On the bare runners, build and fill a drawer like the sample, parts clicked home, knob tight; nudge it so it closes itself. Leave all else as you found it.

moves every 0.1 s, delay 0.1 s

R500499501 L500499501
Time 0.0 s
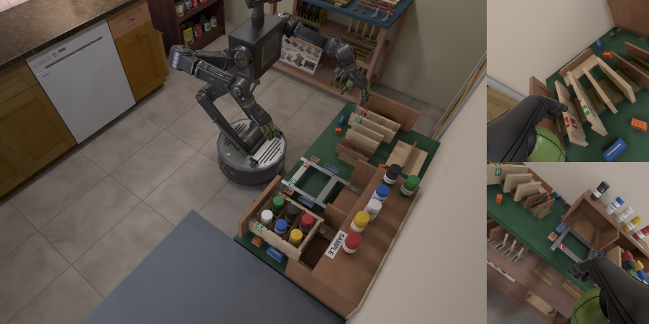C553 R517766496500600501583500444096t515488623i521606624m504606625r487607622l472604602e430705542 L629766550500600499418500557096t515512623i521394624m504394625r487393622l472396602e615752634

R500497501 L500497501
R500491502e500493500 L500492502e500493499
R500484502e500485500 L500484502e500485500
R500477501e500480500 L500477502e500479499
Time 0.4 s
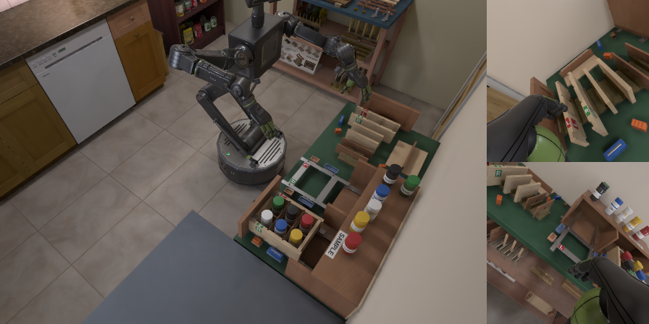C553 R517763496500600501583501444096t515488623i521606624m504606625r487607622l472604602e430702543 L630763550500600499418500557096t515512623i521394624m504394625r487393622l472396602e615749633

R500473501e499480500 L500474501e499476498
R500473501e499479500 L499474501e499476498
R500475502e499478500 L499475501e499477499
R499478502e500478500 L500477502e500478500
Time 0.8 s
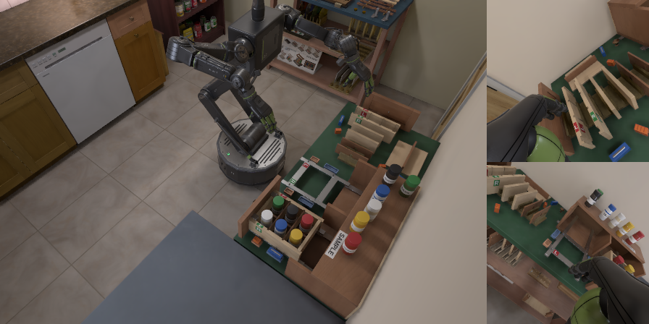C553 R517752496500600501583500444096t515488623i521606624m504606625r487607622l472604602e430693543 L629752550500600499418500557096t515512623i521394624m504394625r487393622l472396602e615739633

R499477502e500479500 L500477502e500478500
R500478502e500479500 L500478502e500479499
R500479501e500480499 L499479501e499480499
R500478501e500480499 L500478501e499479499
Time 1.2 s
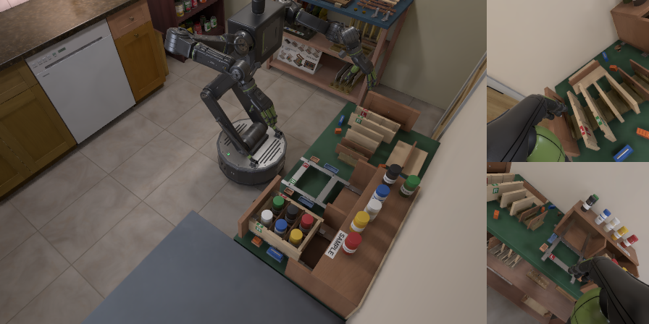C553 R517743496500600501583501444096t515488623i521606624m504606625r487607622l472604602e430684543 L630743550500600499418500557096t515512623i521394624m504394625r487393622l472396602e615730633

R500478502e500480500 L500478502e500479500
R500480502e500481500 L500479502e500480500
R499482502e500482499 L499482502e500482500
R499487502e500482498 L499487502e499485500
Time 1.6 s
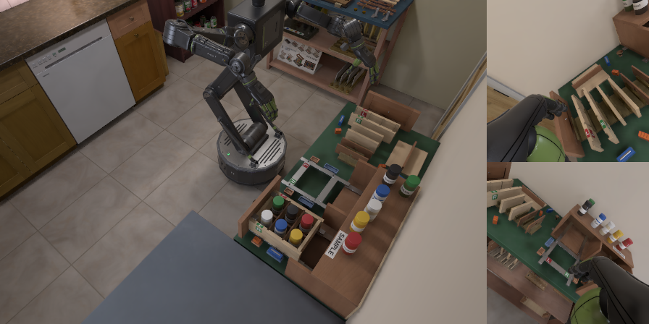C553 R517734496500600501583501444096t515488623i521606624m504606625r487607622l472604602e430675543 L630734550500600499418500557096t515512623i521394624m504394625r487393622l472396602e615721633

R500493502e501489498
R500498501 L500499501
hold
hold
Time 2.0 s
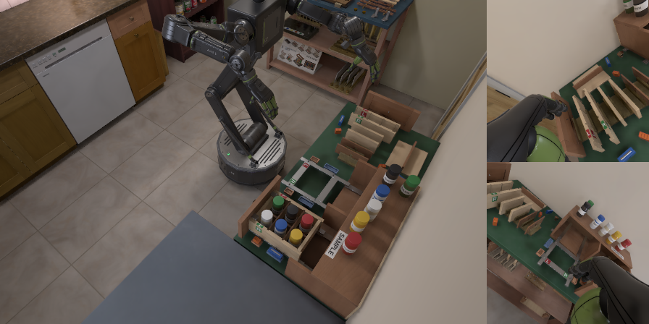C553 R517733496500600501583501444096t515488623i521606624m504606625r487607622l472604602e430672543 L630734550500600500417500557096t515512623i521394624m504394625r487393622l472396602e615719633

hold
L500493502
L500489502e502488500
L500487502e502485499
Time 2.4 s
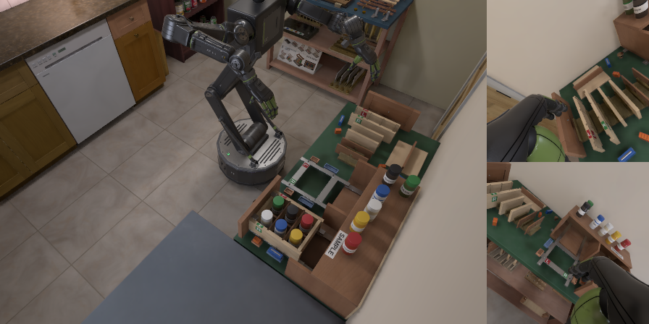C553 R517733496500600501583501444096t515488623i521606624m504606625r487607622l472604602e430673543 L629731550500600499418500557096t515512623i521394624m504394625r487393622l472396602e616717634

L500487502e501487499
L499491501e500490498
hold
hold
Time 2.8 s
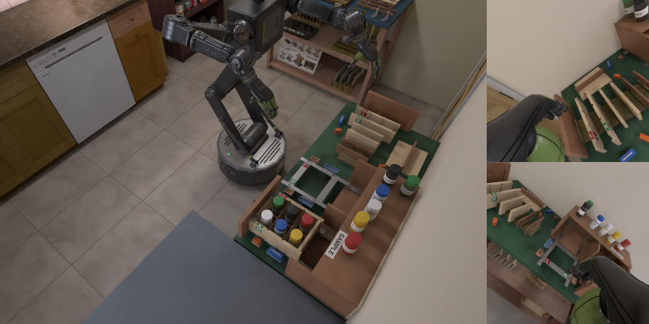C553 R517733496500600501583500444096t515488623i521606624m504606625r487607622l472604602e430672543 L629728550500600500417500556096t515512623i521394624m504394625r487393622l472396602e616713634

L500499502
hold
hold
L499498502
L499497503
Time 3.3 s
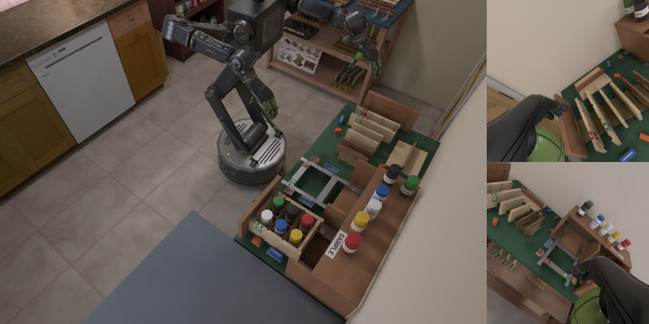C553 R517733496500600501583501444096t515488623i521606624m504606625r487607622l472604602e430672543 L630728550500600500418500557096t515512623i521394624m504394625r487393622l472396602e616714634

hold
hold
hold
B501499500
B505495498
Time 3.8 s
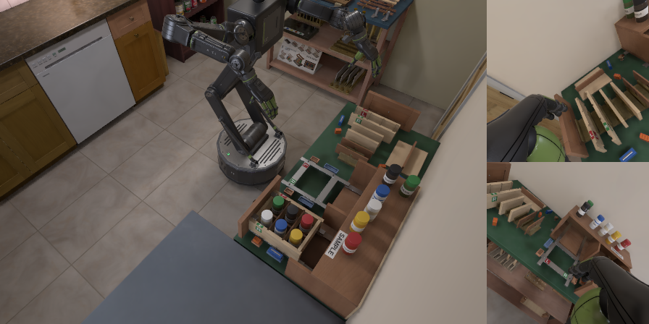C553 R517733496500600501583501444096t515488623i521606624m504606625r487607622l472604602e430672542 L629728550500600500418500557096t515512623i521394624m504394625r487393622l472396602e616713634

B511488494
B517480490
B523473488
B529466485
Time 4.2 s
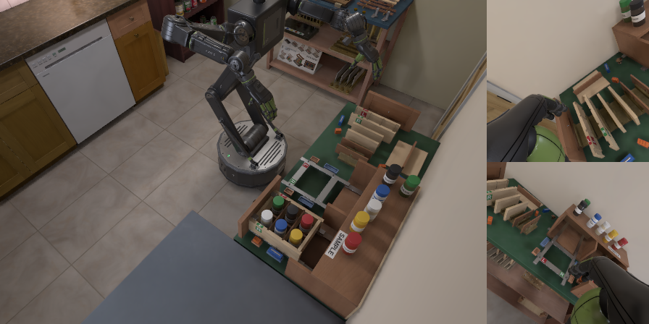C553 R515733489500600500582500442096t515488623i521606624m504606625r487607622l472604602e429672534 L629727541500600499419501558096t515512623i521394624m504394625r487393622l472396602e617713621

B534461482
B538456480
B540452479
B543449477
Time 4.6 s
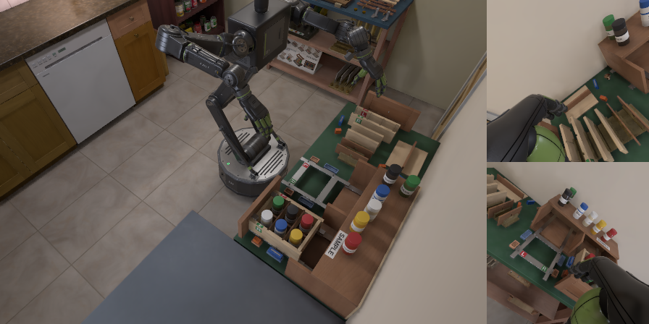C553 R510733465500600501578501438096t515488623i521606624m504606625r487607622l472604602e426673515 L626728511500600499422500563096t515512623i521394624m504394625r487393622l472396602e619713590

B544448476
B545447476
B545447476
B544449477
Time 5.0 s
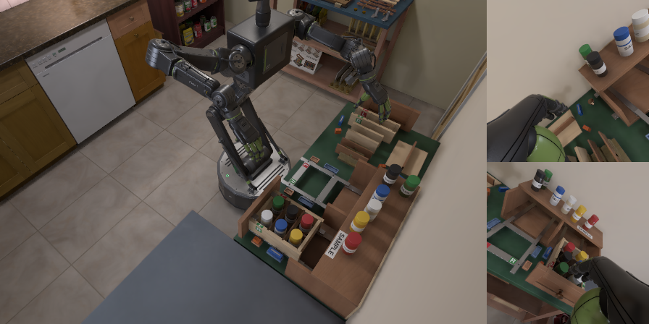C553 R500733435500600501574501432096t515488623i521606624m504606625r487607622l472604602e420672492 L619728473500600500427500568096t515512623i521394624m504394625r487393622l472396602e618713553

B541452478
B538455480
B534460481
B530465484
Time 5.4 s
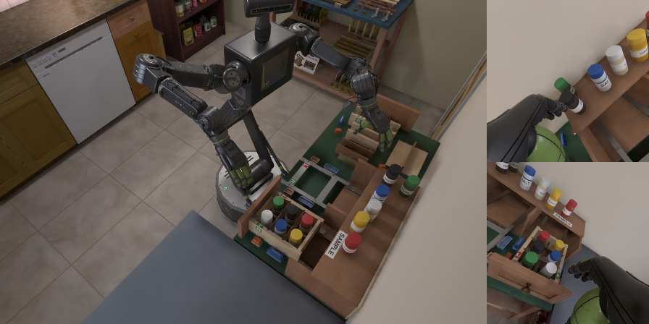C553 R490733410500600501569501428096t515488623i521606624m504606625r487607622l472604602e414672472 L611728439500600500431500573096t515512623i521394624m504394625r487393622l472396602e616713521

B525471487
B519478490
B513485493
B507493496
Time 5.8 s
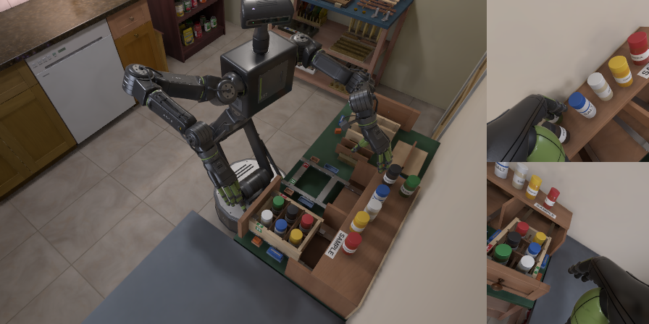C553 R483733395500600501566501425096t515488623i521606624m504606625r487607622l472604602e410672463 L605728420500600500434500575096t515512623i521394624m504394625r487393622l472396602e614714505

hold
hold
hold
hold
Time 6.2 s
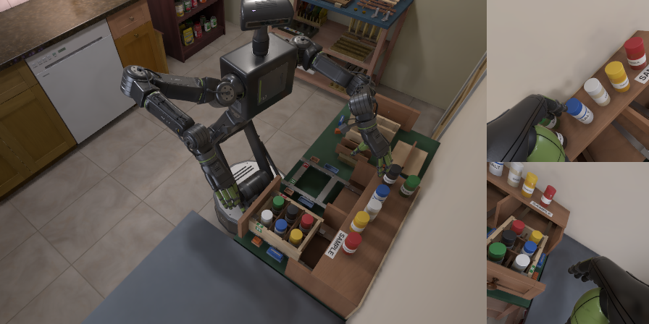C553 R483733395500600500566500425096t515488623i521606624m504606625r487607622l472604602e410672462 L605728420500600499434500575096t515512623i521394624m504394625r487393622l472396602e613714504

hold
hold
hold
hold
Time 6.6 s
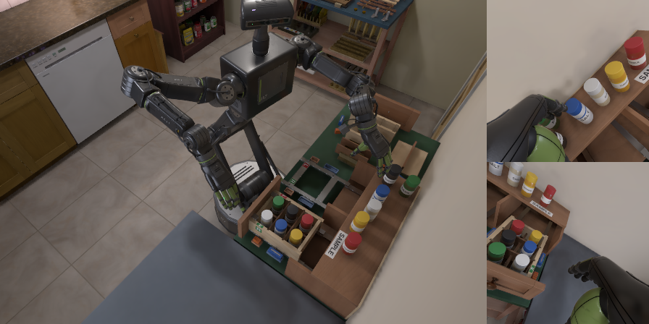C553 R482733394500600501566501425096t515488623i521606624m504606625r487607622l472604602e410672461 L605728419500600500434500575096t515512623i521394624m504394625r487393622l472396602e613713504

hold
hold
Lm500502500
Li498500500m500519499r500511501l500502501
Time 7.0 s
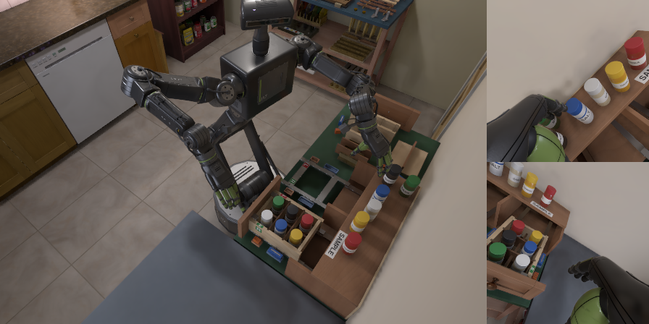C553 R483733395500600501566501425096t515488623i521606624m504606625r487607622l472604602e410672462 L605728419500600499434500575096t515512623i521394624m504394625r487393622l472396602e613713504

Li496500500m500544485r500542494l502524507
Li495500500m501556462r502564467l506554496
Lm502543456r503553448l507562468
Li498500500m502519467r502525453l504539454
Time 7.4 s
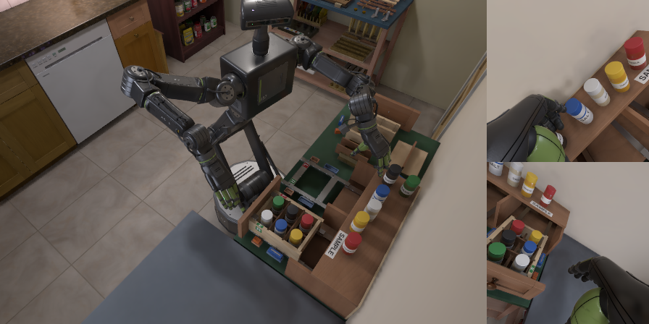C553 R483733394500600501566501425096t515488623i521606624m504606625r487607622l472604602e410672462 L605728419500600500434500575077t515512623i517395624m505446601r488448604l476435606e613713504

Lm501504486l501512464
Lm501501493r500500492l501500483
Lt500499500i499501500m500500496r500500497l501500495
L504499504t500495501i499504501l501500496
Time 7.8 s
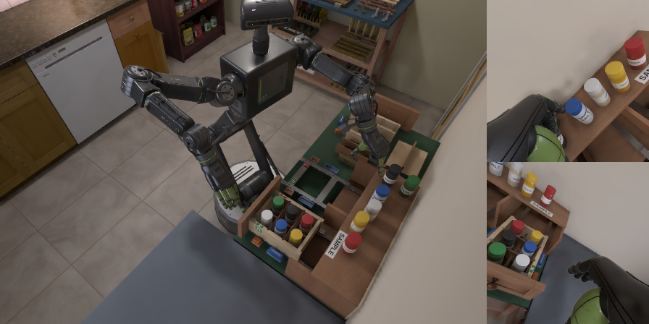C553 R483733394500600501566501425096t515488623i521606624m504606625r487607622l472604602e410672462 L605728419500600500434500575072t515512623i516395624m506456577r490460568l478461562e613713504

L511499507t500495501l500500498e509495509
R503499503500498500500 L523500513500501500500t500495501i500505501m500500499e516494516
R508500505500495500500 L535501519t500489502i501512502m500500498r500499498l500500499e520499522
R515501507500491500500 L543503522499502500500t500497501i500504501m500500499r500499500e521505525
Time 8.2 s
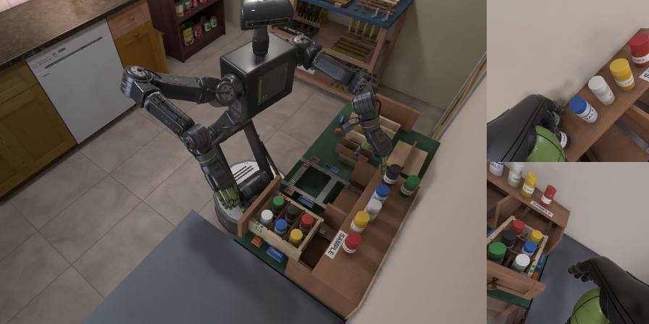C553 R483733395500600501568501426096t515488623i521606624m504606625r487607622l472604602e410673460 L612728423500600500435501576064t515507624i515400625m506456574r490460566l478461560e619712510

R521502509500487500500 L547505524t500489502i500510502m500500499r500500499e521506528
R526502511500484500500 L547507525500502500500t500502500i500498500m500500501r500500501l501500500
R528503512500482500500 L546512524t500492501i500509501m500500499r500500499l501500499
R529504513500481500500 L545519523500501500500t500484500i501516500m500500497r500500497l501500497e512517526
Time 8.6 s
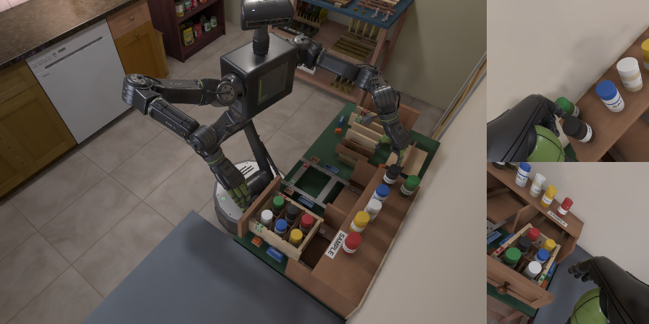C553 R493735398500600501581501442096t515488623i521606624m504606625r487607622l472604602e411680452 L631731432500600499437501578053t515500626i515408627m506456574r490460566l479461559e628716523

R529504512500481499500 L543524522499502500500t500476500i501524499
R529504513500481499500 L540528522t501481499m500500497r500500497
R529504513500481500500 L538531521500501500500t500518498i499480498m500500503r500500502l500500502
R529504513500481500500 L536533520500501500500m500500502r500500502
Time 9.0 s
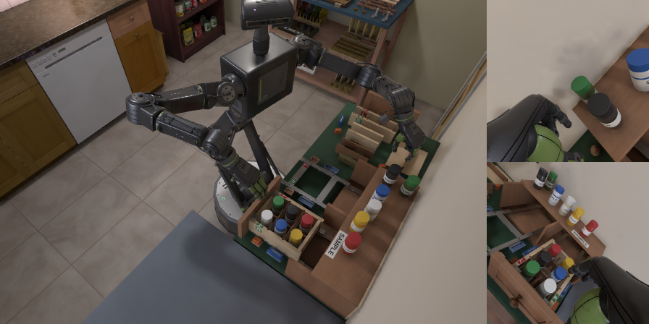C553 R505737403500600501594500467096t515488623i521606624m504606625r487607622l472604602e415692440 L650742441500600499439501579020t516478626i516430626m506456570r490460562l479461556e631724534

R528504512500481499500 L534534518500501500500m500500504
R527504512500482499500e536578465 L532535517500501500500r500500502l500500502
R528504512500482500500e545563469 L529536516l500500501
R529503513500482500500 L525536514499501500500
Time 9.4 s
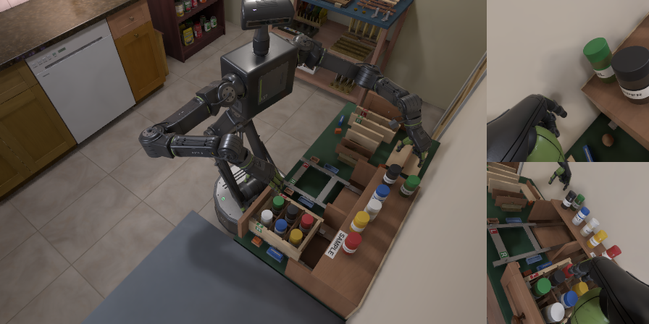C553 R517739408501600501600500494096t515488623i521606624m504606625r487607622l472604602e429721426 L664758448500600499440500580058t515503624i515403625m506456574r490460565l479461559e632730541

R528502514500482500500 L522537513
R523502511499485500500 L517537511
R516501508499489500500 L511537507
R509500506500493500500 L505537504500501499500
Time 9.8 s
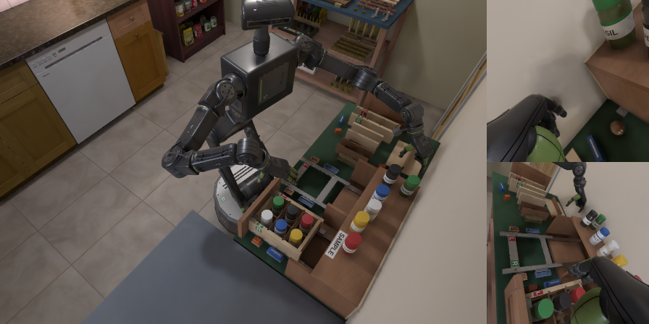C553 R528740412500600500598500518096t515488623i521606624m504606625r487607622l472604602e443729419 L673774453499600498440501580059t515504624i515403625m506456575r490460566l479461560e631736544

R503500503 L500537502
L499532501
R499499501 L499524501
L499515501
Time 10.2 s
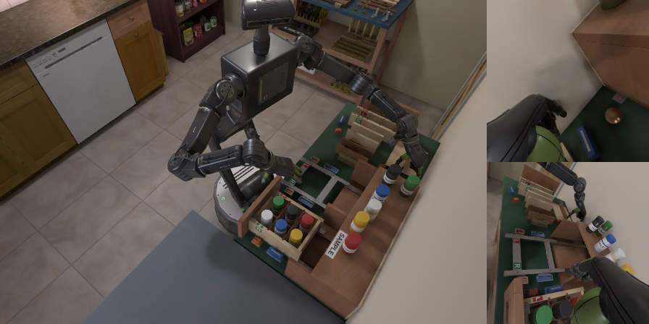C553 R530741413500600500597500522096t515488623i521606624m504606625r487607622l472604602e444730419 L674789453500600499441501581059t515504624i515403625m506456575r490460566l479461560e628741544

hold
L500500501
hold
hold
hold
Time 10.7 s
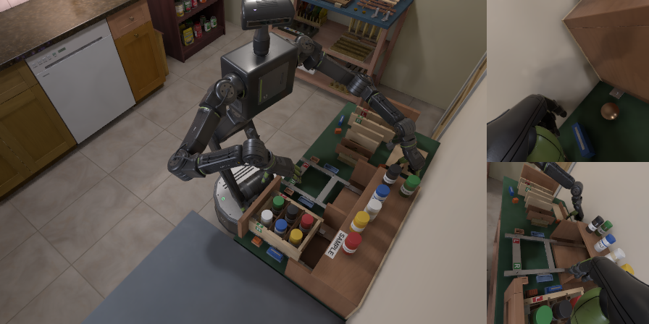C553 R530741413500600501597500522096t515488623i521606624m504606625r487607622l472604602e444730419 L674792453500600498441501581059t515504624i515403625m506456575r490460566l479461560e628742543

hold
R499499502 L499498500
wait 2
R499498501
hold
L499500501t500495500i500506500
